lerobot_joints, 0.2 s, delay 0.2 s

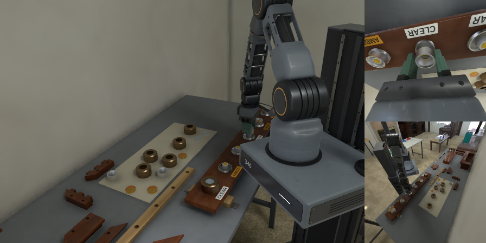R joints 102 36 126 1 18 -51, -10 -343 885, 1 0 -100, 78 63 0, 41. Torso joints 587. Base. Camera 602 584 1474, -29 -85 -45, -93 36 -6
{"j1.pos": 101.7, "j2.pos": 36.0, "j3.pos": 126.3, "j4.pos": 1.0, "j5.pos": 17.7, "j6.pos": -51.4, "grip.pos": 43, "t1.pos": 586.8, "forward.pos": 0.0, "left.pos": 0.0, "turn_left.pos": 0.0}

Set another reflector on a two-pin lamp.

{"j1.pos": 101.7, "j2.pos": 39.2, "j3.pos": 125.5, "j4.pos": 1.2, "j5.pos": 15.3, "j6.pos": -51.6, "grip.pos": 40, "t1.pos": 586.8, "forward.pos": 0.3, "left.pos": 0.0, "turn_left.pos": 0.0}
